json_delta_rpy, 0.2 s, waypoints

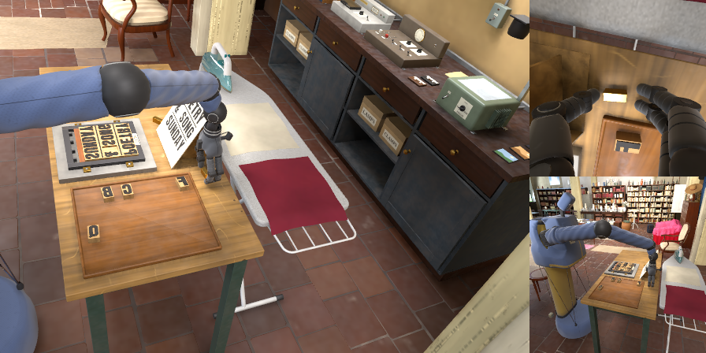R 939 -56 885, 0 5 -100, 15 -99 -5, 60, tips 0 -42 176, 15 40 178, -15 41 178. Base. Camera 506 -1172 1917, 40 65 -64, 91 -38 18

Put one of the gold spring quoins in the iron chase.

{"arm": {"position": {"x": -0.1, "y": -0.2, "z": 0.0}, "grip": 0.36, "thumb": {"thumb_x": 0.0, "thumb_y": 4.0, "thumb_z": 0.0}, "index": {"index_x": 0.0, "index_y": -4.0, "index_z": 0.0}, "middle": {"middle_x": 0.0, "middle_y": -4.0, "middle_z": 0.0}}}
